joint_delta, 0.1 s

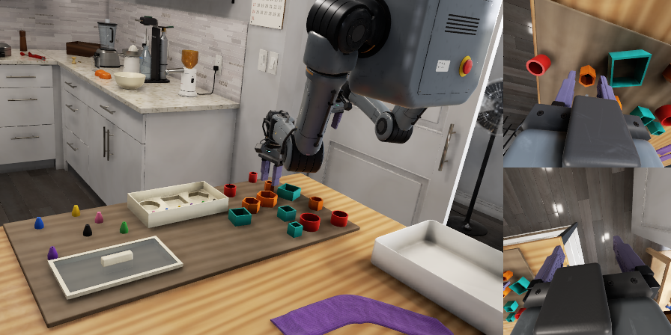R joints 22 3 20 89 -22 -99 1, 567 -378 184, 20 -5 -98, 0 -100 5, 94. L joints 13 -8 -30 78 -1 -93 -54, 452 -5 54, 0 0 -100, -100 -8 0, 43. Torso joints 622. Base. Camera -602 975 608, 72 -61 -34, -61 -78 11

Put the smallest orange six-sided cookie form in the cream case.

L500500500482499518501500 B500500500
